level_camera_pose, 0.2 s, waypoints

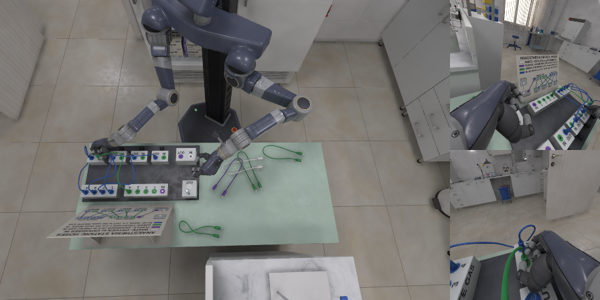R -593 1153 388, -34 73 -59, -88 -2 48, 3, tips 20 33 106, 19 57 108, 6 45 63, -10 43 56, -22 41 51. L -93 963 300, -74 65 19, 25 0 97, 14, tips 17 -27 106, 17 -67 108, 7 -44 74, -10 -40 66, -21 -39 60. Base. Camera 1963, 4 93 36, 100 -4 0
R352788347466573441412498548003t500500500i500500500m500500500r500500500l500500500 L477741325426565519525500597014t500500500i500500500m500500500r500500500l500500500 B500500500

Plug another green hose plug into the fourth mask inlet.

R352788347466573441412498548001t498503499i500500497m500499505r501498504l501498505 L477741325426565519525500597015
